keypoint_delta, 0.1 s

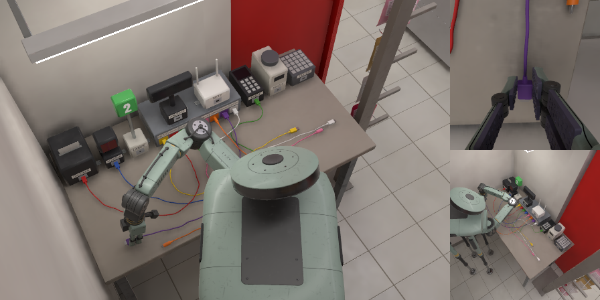R -349 1717 725, -17 98 -8, 43 0 -90, 20. Base. Camera 1771, -1 84 54, 100 1 0

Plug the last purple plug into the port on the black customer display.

R501471531509500489487500523 B500500500
